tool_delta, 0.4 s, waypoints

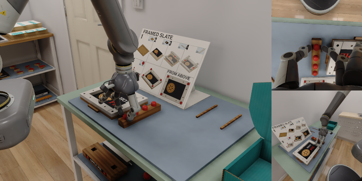R -60 499 842, -3 100 3, -64 -4 77, 32, tips 0 -29 176, 30 123 159, 0 27 178, -30 122 160. Base. Camera 563, -2 43 90, 100 4 0

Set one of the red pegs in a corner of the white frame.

R500500503500500500495t500504500i500502498m500496500r500504497 B500500500
